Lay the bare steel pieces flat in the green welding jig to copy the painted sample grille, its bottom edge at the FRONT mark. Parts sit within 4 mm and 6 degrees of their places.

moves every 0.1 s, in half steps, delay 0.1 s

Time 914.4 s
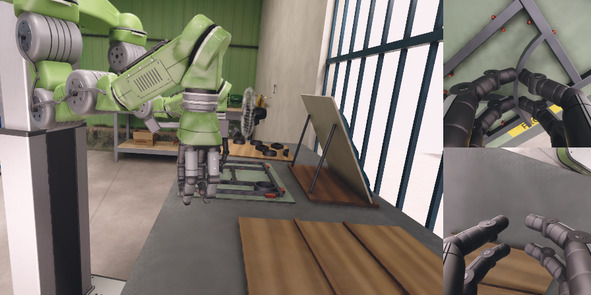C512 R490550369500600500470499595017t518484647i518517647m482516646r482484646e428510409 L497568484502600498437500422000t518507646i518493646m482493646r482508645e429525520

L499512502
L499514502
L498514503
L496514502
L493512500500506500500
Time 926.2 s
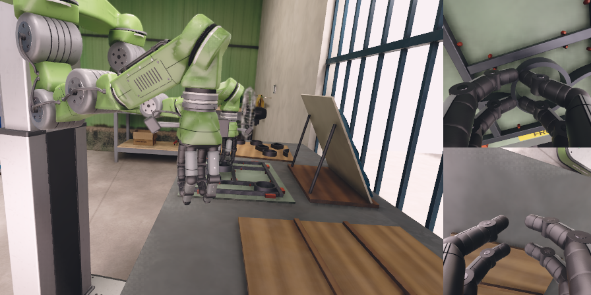C512 R490550369500600500470500595017t518484647i518517647m482516646r482484646e428510410 L507569496500600497469497405000t517509645i518493645m482493645r482509645e435524522

L494506501i497541468m497542466r497457466
L493506503i497541467m497542466r497457465
L496510502i497541467m497542466r497457465
L497514501i497541467m497542466r497457465
L499512502i497541467m497542466r497457465
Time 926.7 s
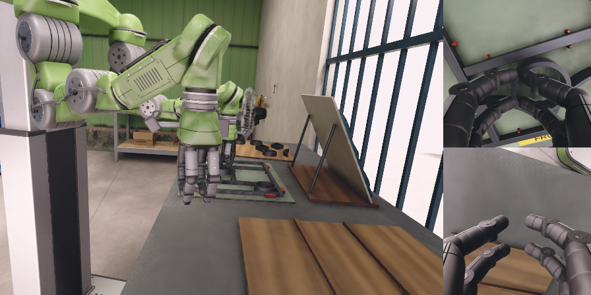C512 R490550369500600500470500595017t518484647i518517647m482516646r482484646e428510410 L506572496500600497469497405000t518509645i518493645m482493645r482509645e435525523

L501510503t502484492i498524487m498525486r498475486
L499508502t500501500i500501500m500501500r500499500
Li500499500m500499500r500501500
Lt500501500i500499500m500499500r500501500
Lt501501499i500499499m500499499r500501499
Lt501502500i500499500m500499500
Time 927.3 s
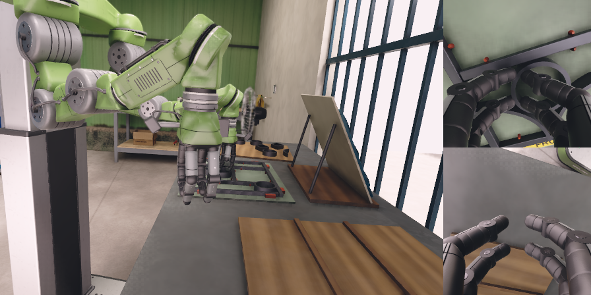C512 R490550369500600500470500595017t518484647i518517647m482516646r482484646e428510410 L506574496500600497469497405005t517511645i518491646m482490646r482512646e435527523

Li500499499m500499499r500501499
Lt500501500i500499500
hold
L499492502i500499500
L499482502
L499468512500504500500e507494500
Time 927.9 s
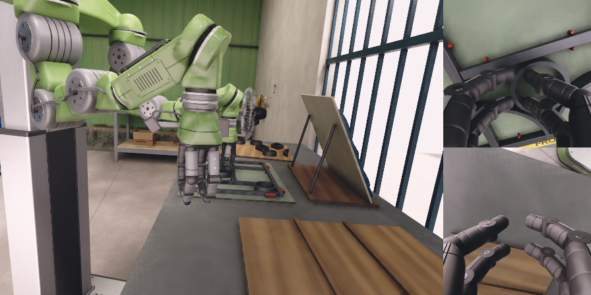C512 R490550369500600500470500595017t518484647i518517647m482516646r482484646e428510410 L506573496500600497469497405008t518514645i518489645m482489645r482513645e435527523

L500456529501512498500i500497501m500497501r500500501
L505458557501522498500t501502501i500498501m500498501r500501501
L507476588500536500500t501498500i500505499m500504499r500495499
L507492609502544501500t501502501i500501500m500500501r500499500
L507498617503548499500t500501501i500497501m500497501r500502501
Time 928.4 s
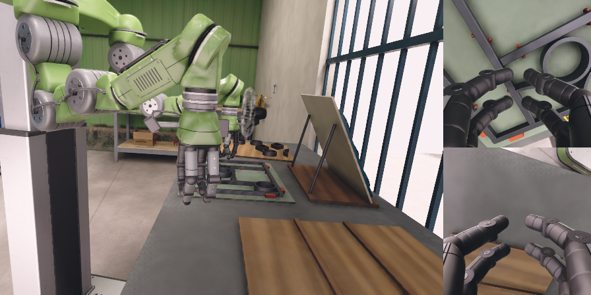C512 R490550369500600500470500595017t518484647i518517647m482516646r482484646e428510409 L508565508500600497453497412010t518514645i518488646m482488646r482513646e435524526

L502500620501550498500
L497500620501550498500r500503501
L491500618504550498500
L484500618504550498500
L477500618503550499500
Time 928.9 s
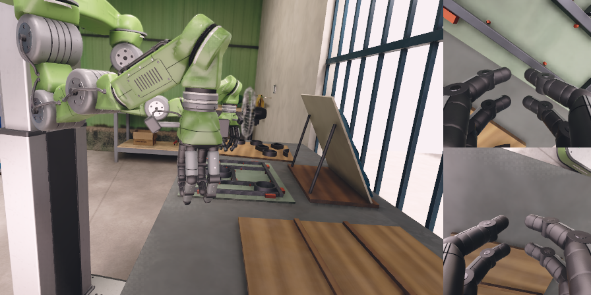C512 R490550369500600500470500595017t518484647i518517647m482516646r482484646e428510409 L508565544501600498415499447014t518515646i518485647m482485647r482515646e435527535

L472500617503550499500
L468498617503550499500
L463498613504548501500e494498533
L460500606504546501500e496494531
L463504596503542499500e495498528
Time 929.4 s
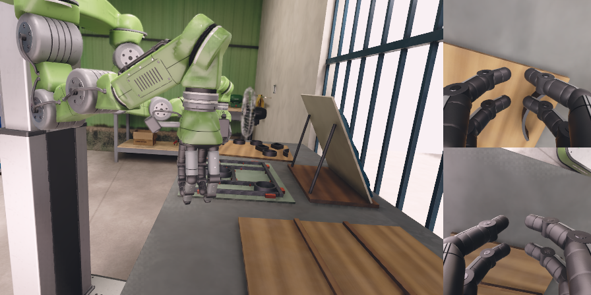C512 R490550370500600500470500595017t518484647i518517647m482516646r482484646e428510409 L500565576500600499400500492014t518515646i518485647m482485647r482515646e434529544

L470510572503532499500e497504522
L483512539503518499500e498506510
L491512516503508499500
hold
hold
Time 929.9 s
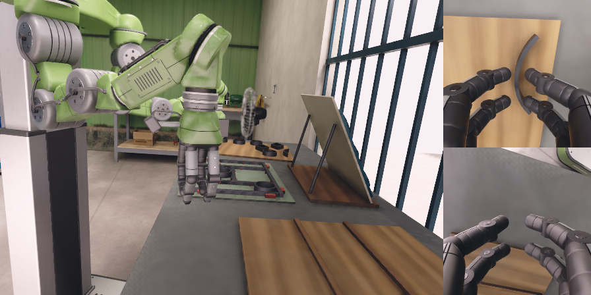C512 R490550370500600500470500595017t518484647i518517647m482516646r482484646e428510409 L494568590500600500401500513014t518515646i518485647m482485647r482515646e433529550

L498498499500500500500
hold
hold
L498506499
L499512497500502500500e499500497
L498516499e496498495
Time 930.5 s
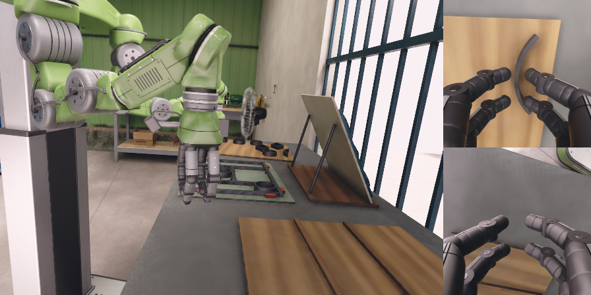C512 R490550370500600500470500595017t518484647i518517647m482516646r482484646e428510410 L494568589500600500401500513014t518515646i518485647m482485647r482515646e433530549

L497516501
L497518501
L498516499t500497500i500503500m500503500r500498500
L498510499t500495500i500505500m500505500r500495500
hold
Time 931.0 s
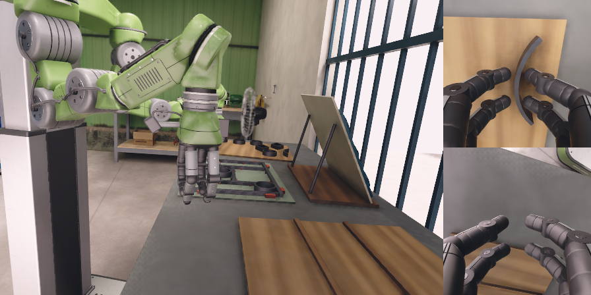C512 R490550370500600500470500595017t518484647i518517647m482516646r482484646e428510410 L494573589500600500401500514013t518515646i518485647m482485647r482515646e432531549

L497500501t500495500i500505500m500505500r500495500
Lt500495500i500505500m500505500r500495500
Lt500499500i500505500m500505500r500499500
Lt500499499i500502499m500502499r500498499
L500500500t500486492i500520489m500520489r500480489
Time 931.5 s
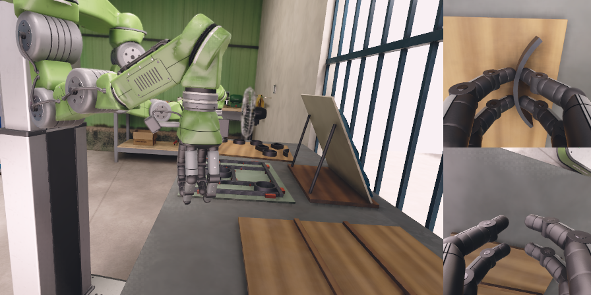C512 R490550370500600500470500595017t518484647i518517647m482516646r482484646e428510410 L494574589500600500401500514003t518509647i518491647m482491647r482510647e432532549

Lt500473484i500536475m500536475r500463475
L498492499t500466476i500544463m500544463r500454463
L498478499t500467477m500543464r500456465
L502466490500498500500
L508456471500492500500t501469478r500458466
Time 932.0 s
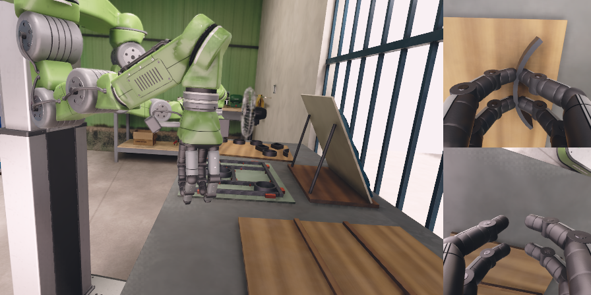C512 R490550370500600500470500595017t518484647i518517647m482516646r482484646e428510410 L495572589500600500401500514000t518507645i518493646m482493646r482507645e432531549

L517460444500484500500
L528478414500476500500e503486471
L535494393500472500500e508502467
L538498385499470502500e511502466
L540498382497468501500e517500468
